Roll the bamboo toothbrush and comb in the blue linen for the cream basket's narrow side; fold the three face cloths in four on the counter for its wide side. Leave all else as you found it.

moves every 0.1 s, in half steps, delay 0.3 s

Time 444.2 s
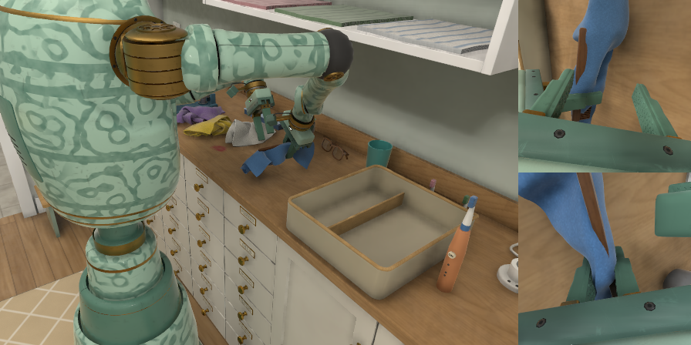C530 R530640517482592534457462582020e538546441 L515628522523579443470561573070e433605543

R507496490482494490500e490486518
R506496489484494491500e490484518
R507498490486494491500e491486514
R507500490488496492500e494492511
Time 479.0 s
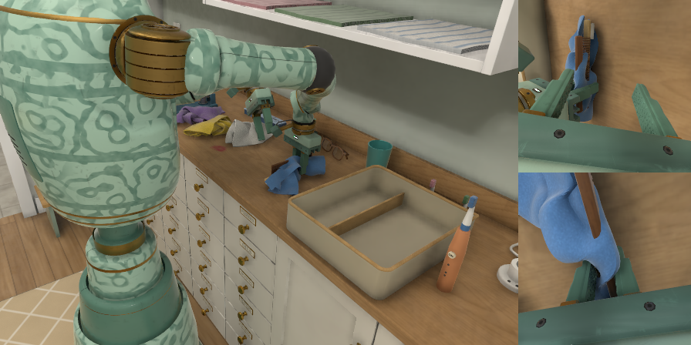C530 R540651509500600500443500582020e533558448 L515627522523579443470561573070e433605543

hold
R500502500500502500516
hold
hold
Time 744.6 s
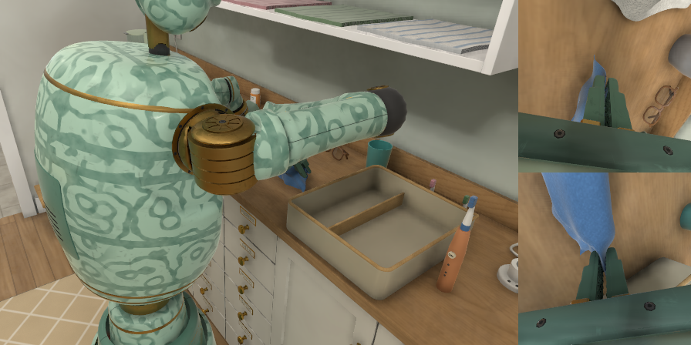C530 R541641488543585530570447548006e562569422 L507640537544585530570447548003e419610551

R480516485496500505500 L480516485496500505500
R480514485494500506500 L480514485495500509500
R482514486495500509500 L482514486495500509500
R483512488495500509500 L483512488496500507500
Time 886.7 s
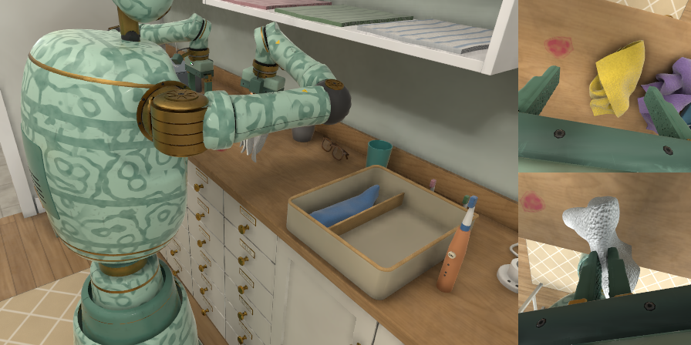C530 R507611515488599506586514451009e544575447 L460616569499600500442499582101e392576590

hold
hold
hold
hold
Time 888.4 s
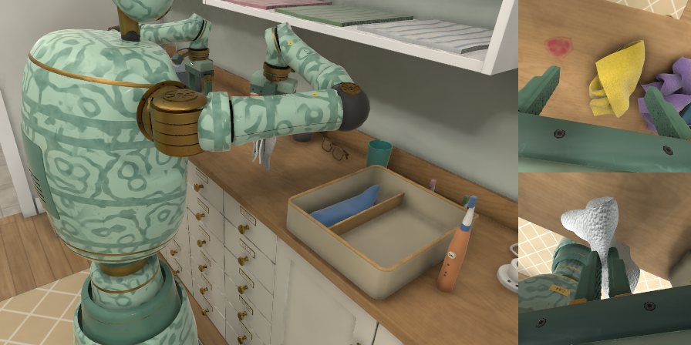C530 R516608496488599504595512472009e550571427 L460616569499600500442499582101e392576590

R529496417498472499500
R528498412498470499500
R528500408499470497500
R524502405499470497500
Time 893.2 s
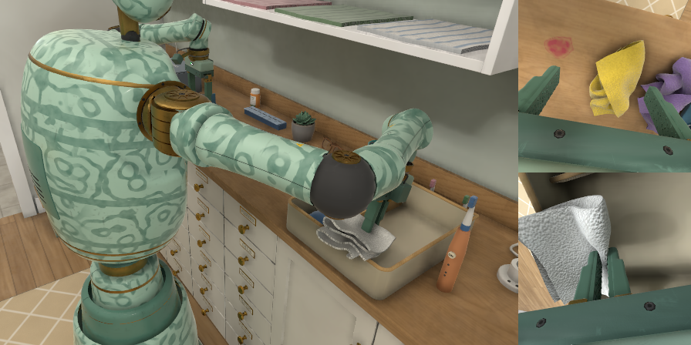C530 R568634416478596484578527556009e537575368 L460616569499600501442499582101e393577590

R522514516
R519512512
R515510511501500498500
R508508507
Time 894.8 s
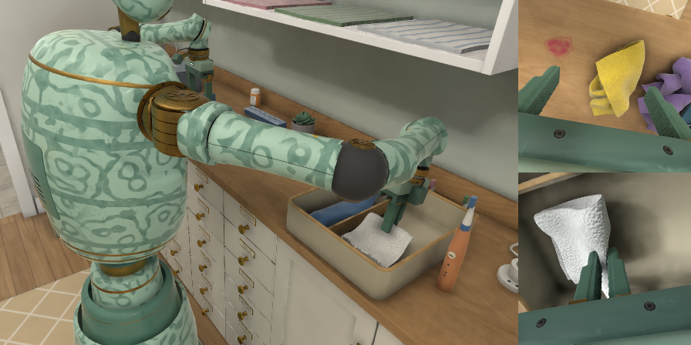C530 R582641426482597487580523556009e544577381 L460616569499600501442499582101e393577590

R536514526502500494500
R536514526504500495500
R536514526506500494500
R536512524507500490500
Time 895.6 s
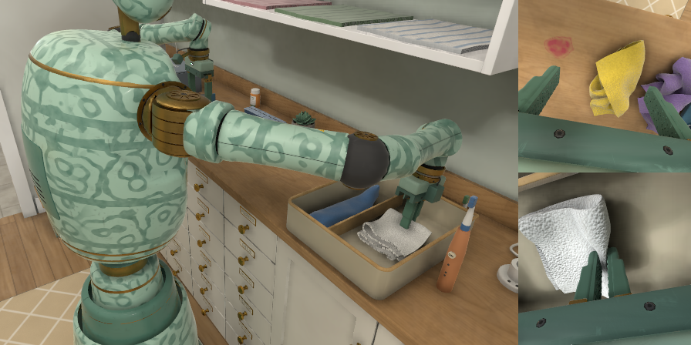C530 R598646437490599492581513557009e549581395 L460616569499600501442499582101e393577590

R521508513504500493500
R517508512
R510506507503500497500
hold
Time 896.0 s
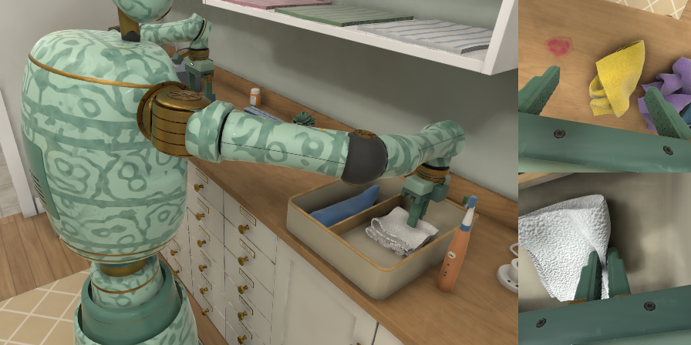C530 R603647441494600495581508558009e550582400 L460616569499600501442499582101e393577590

hold
hold
hold
R510498507501500498521
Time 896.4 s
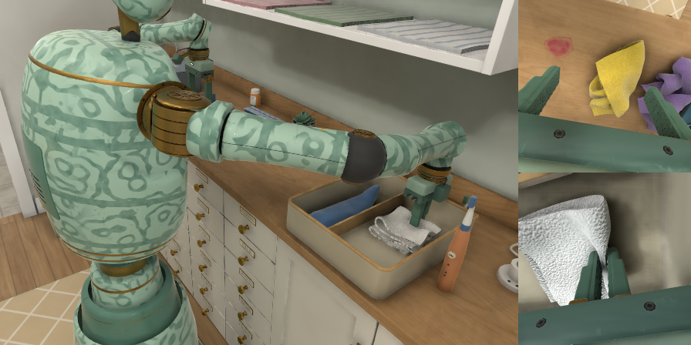C530 R604648442495600496581506558009e550583401 L460616569499600501442499582101e393577590

R520494515501500498525
R515488511
R505482504
R502476501
R500472500500500500500
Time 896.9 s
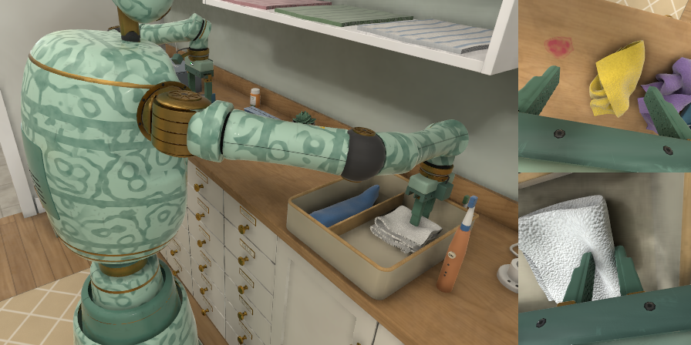C530 R607647444496600497581506558034e551582405 L460616569499600501442499582101e393577590

R498468499
R498462499500500500508
R485460493501500498500
R475458488504500495516
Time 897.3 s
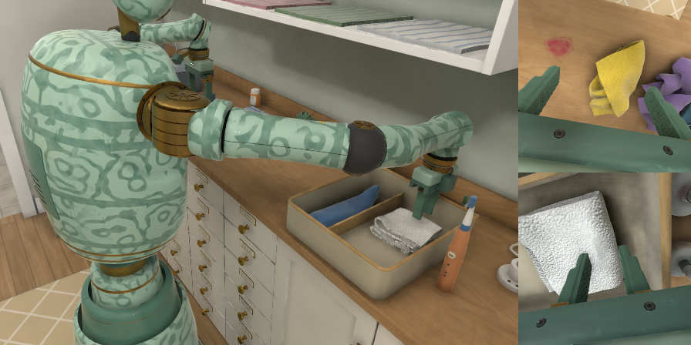C530 R607641444496600496581506558034e551579405 L460616569499600501442499582101e393577590

R468458483504500495500
R469462484504500495500
R480478491
hold
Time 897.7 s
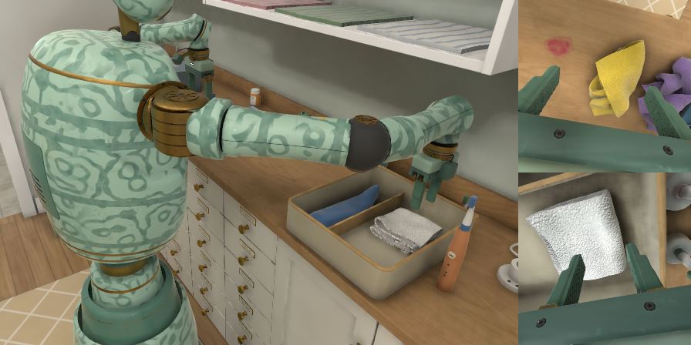C530 R605633443498600498582503558050e550575399 L460616569499600500442499582101e393577590

hold
R500502500
R496500499 L500504500500500500492
R478494495503500503500 L502512501502498501500
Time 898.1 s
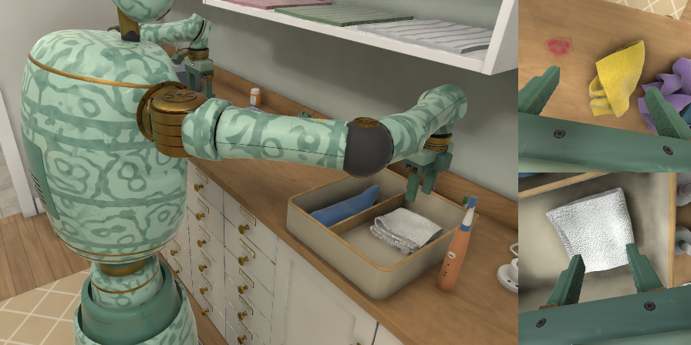C530 R600628441500600499582500558050e548573391 L460616569499600500442499582101e392577590

R461490490507500504503 L506522500504498501485
R453488489509500505500 L508528501503498503500
R448488492510500507500 L508534501503496503486
R445488495510500507500 L510540503505496504500
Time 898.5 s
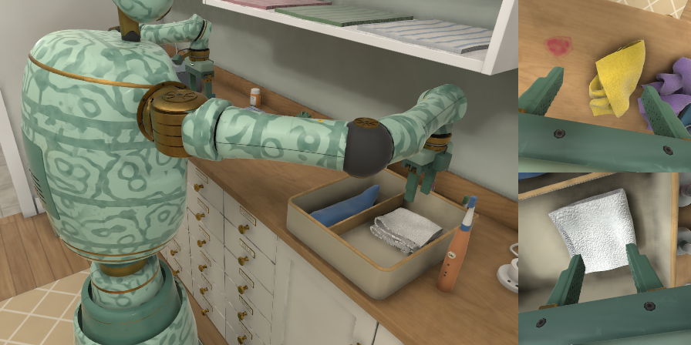C530 R598627441499600501582501558051e547573387 L460617570499600501442498581083e394577590

R442488498511500510500 L511546504507496504485
R441488502513500511500 L510550503507494504500
R439488508515500511504 L508552502507494504489
R434488516518500514500 L505552504507496504500
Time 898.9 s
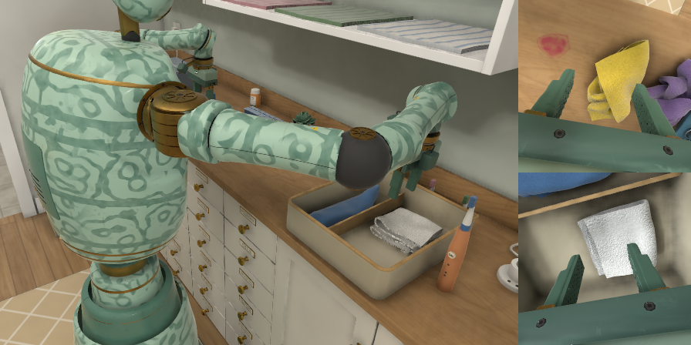C530 R588624439495600507582500558053e544573380 L462624570496600504440495580069e396580590

R431486526524502518500 L503548505505496504494
R426486535527502519500 L503542503505496504500
R421486542529502520500 L501536503506496502495
R417486549531502522500 L499532502504496501500
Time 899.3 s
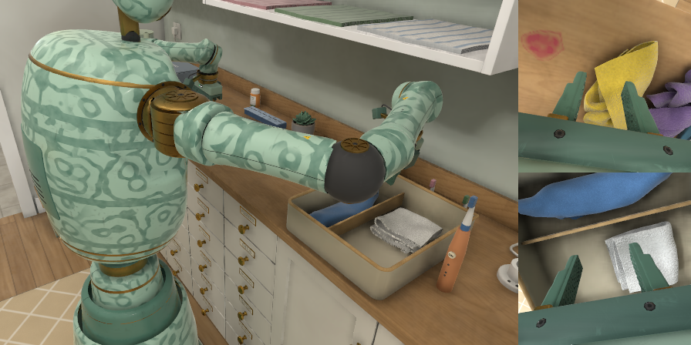C530 R575621441487597519582500558057e540574372 L464634571492599509437488577043e400584590

R420488554531502522503 L499526502502498501500
R423490557531502522500 L500516500502500501500
R427490558532502523500 L500506500
R433492558533502521500
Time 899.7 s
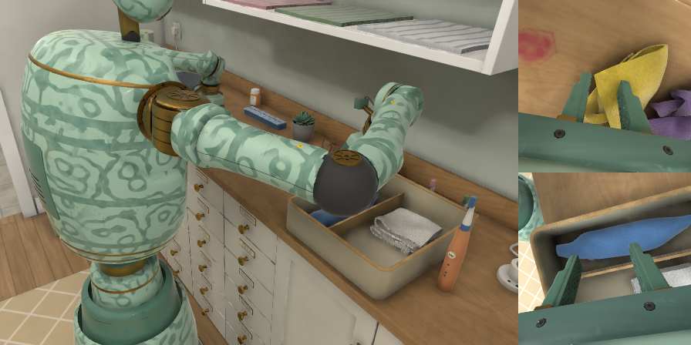C530 R556617452473587541583500556057e535576366 L465643571489599512435484574032e403589589

R437494557533502521500
R443496553533502521500
R448496550532502519500
R451496547530502518500
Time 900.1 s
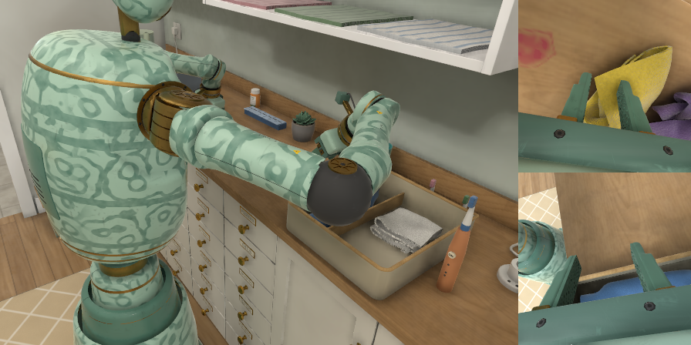C530 R542615463462572558584500555060e534578365 L465644571489599512435484574032e403589589

R454496546528502517500
R461498542526502517500
R464498539525500514500
R468498534521500513500
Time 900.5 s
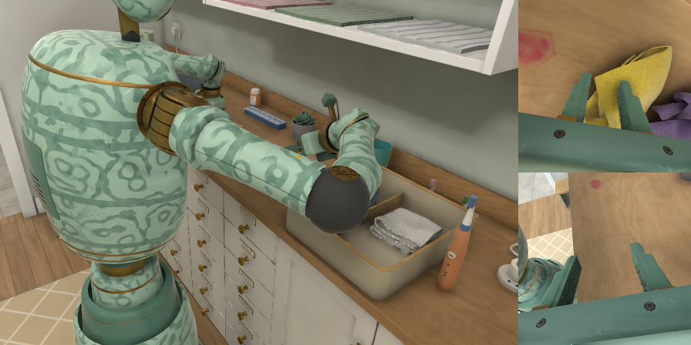C530 R529613475454549574585500553060e534583366 L465644572489599512435484574032e403589589

R473498531519502512500e506514513
R476500530517502512500
R477500526518502510500
R479500525516502509500 L498504499
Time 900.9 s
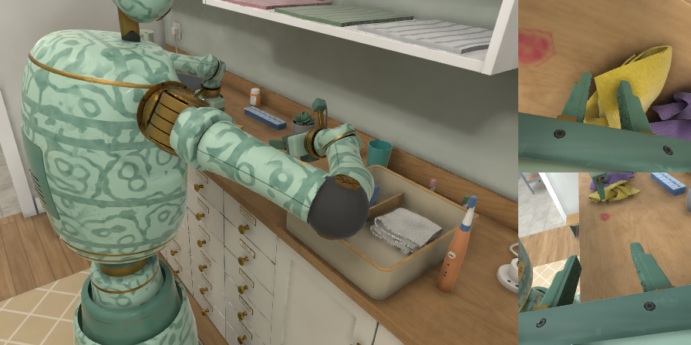C530 R522612483450531581585500553060e536587369 L465644572489599512435484574032e403589589

R482500522514500509500
R490502511509500505500
R497502503
hold
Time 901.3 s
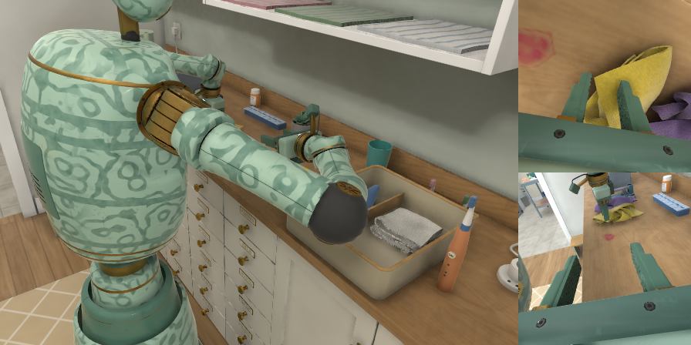C530 R517612489449517584585500552060e537593372 L464644572489599512435484574032e403589589

hold
L500508500
L499516497
L499522496
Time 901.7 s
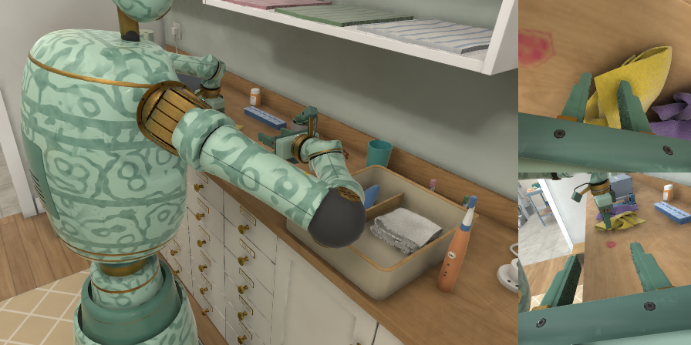C530 R516612490449514585585500552060e537594373 L464644572489599512435484574032e403589589

L499524496
L499522497
L499518497
L499512497
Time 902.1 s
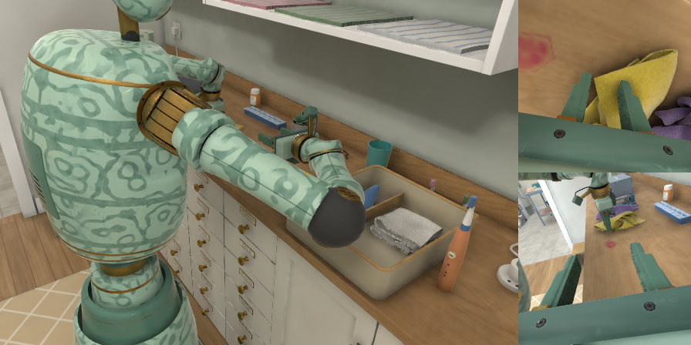C530 R516612490449514585585500552060e537594373 L464648571489599512435484574032e403591589

hold
hold
hold
L498506499
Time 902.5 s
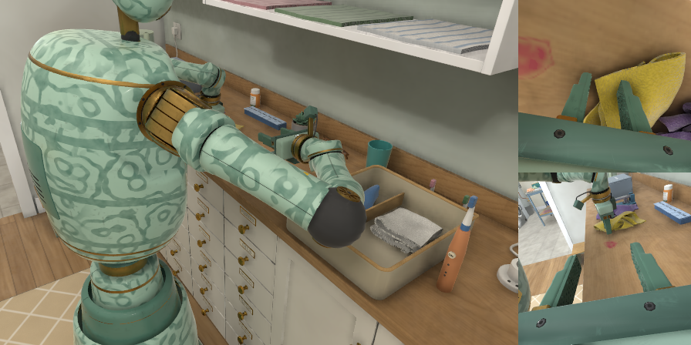C530 R516612490449514585585500552060e537594373 L464650571489599513435483574032e403592589

L498510499
L500512500
L500512500
L500502500500500500500
hold
L498504499
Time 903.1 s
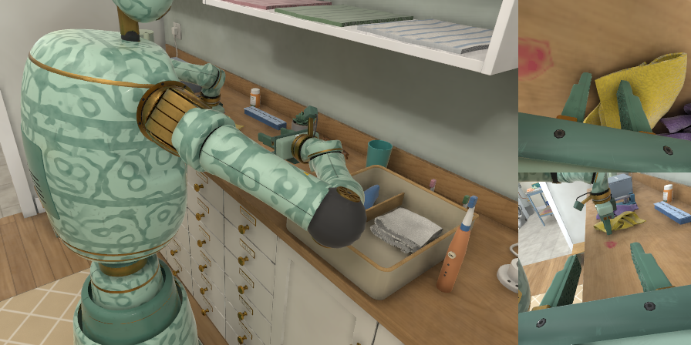C530 R516612490449514585585500552060e537594373 L464651571489599513435483574032e403593588

hold
hold
hold
hold
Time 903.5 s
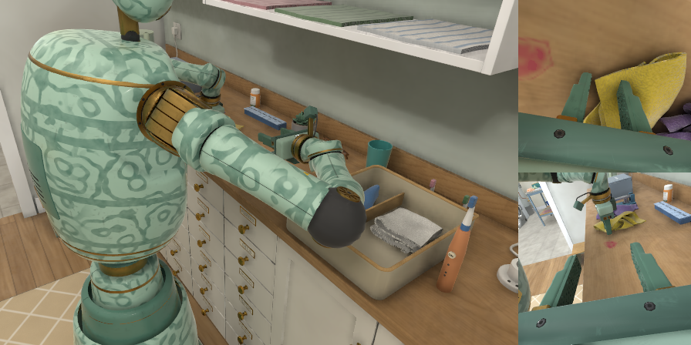C530 R516612490449514585585500552060e537594373 L464650571489599513435483574032e403592588

L498506499503498505500
L498506499507498511496
L497506501511498512500
L497506501511498512494
L497506503513500513500
L497506503513500513497
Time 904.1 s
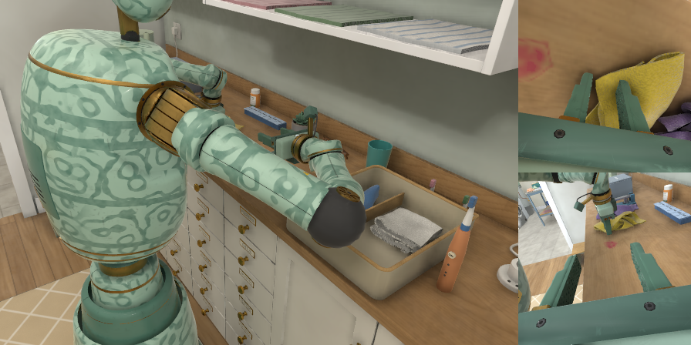C530 R516612490449514585585500552060e537594373 L464651571484597517436477573028e407592588

L496504505513500513500
L494504504513500511495
L496504505513500511500
L497502503511500510495
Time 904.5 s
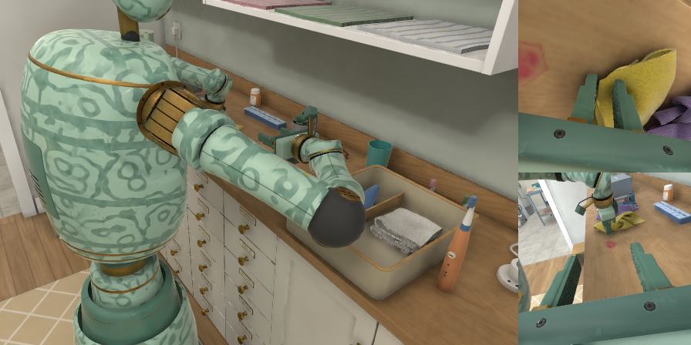C530 R516612490449514585585500552060e537594373 L464651571476593526438464570020e414591588

L497502503
L496502505502500501497
L494500504498500499500
L494500504497500497500
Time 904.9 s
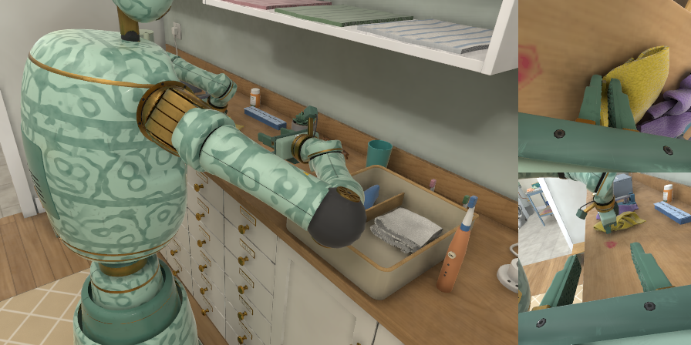C530 R516612490449514585585500552060e537594373 L463651572469589534441454567010e418589588

L497500503497500497500
L497502503497500497500
hold
L499502502
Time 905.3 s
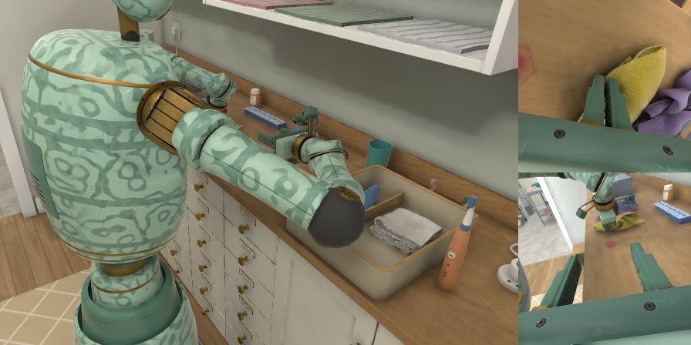C530 R516612490449514585585500552060e537594372 L462650573470589533440455567004e416589588

hold
hold
hold
hold
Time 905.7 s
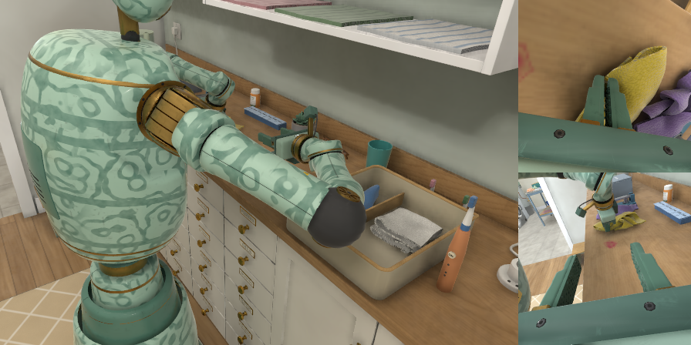C530 R516612490449514585585500552060e537594372 L462650573471590532440457567004e415589588

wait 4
L497490503497500497497
L496476507494500494500
L496468507492500493500
L498468506492500493500
L499470504492504493500
L499468504491508495500
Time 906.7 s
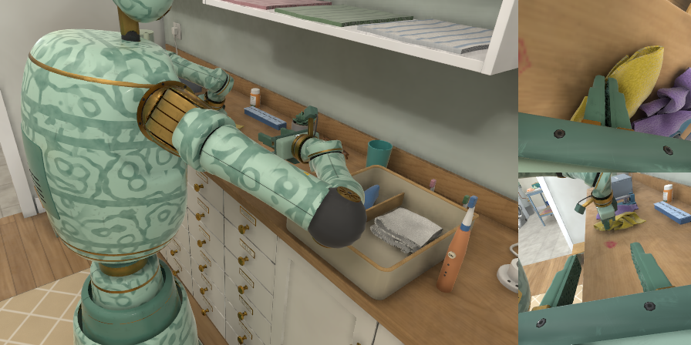C530 R516612490449514585585500552060e537594373 L462647574473591530439459568003e413587589

L499466504490512497504
L501464503490516497500e482486503
L501462503490518497500
L501462503490520497500
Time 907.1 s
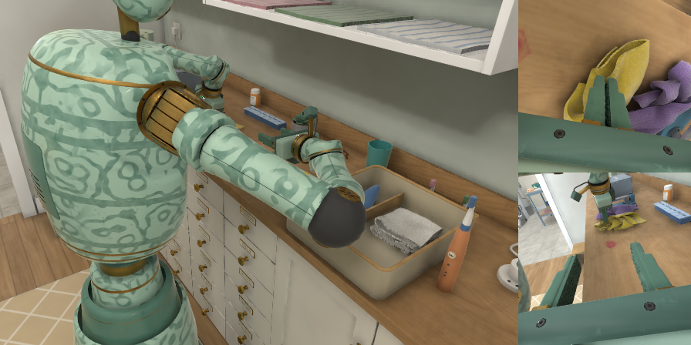C530 R516612490449514585585500552060e537594373 L461640575478594525440467572003e407584590

L501460503490520497500
L501460503489522496500
L502456501489524496500
L500456500489524496500
